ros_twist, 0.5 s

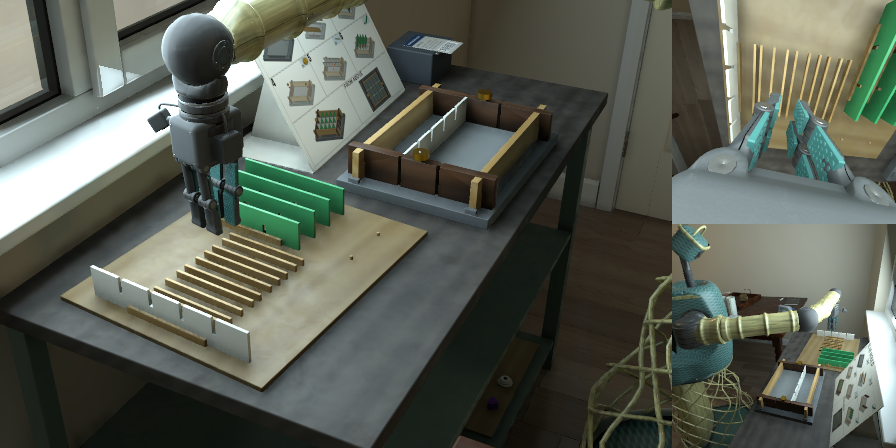R 861 154 142, -2 0 -100, -62 -79 1, 20. Camera 633 1177 754, 5 -85 -52, -100 -6 0

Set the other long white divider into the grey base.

twist: {linear: {x: 0.105, y: 0.147, z: -0.052}, angular: {x: 0.01, y: -0.02, z: 0.28}}
gripper: {position: 0.020}
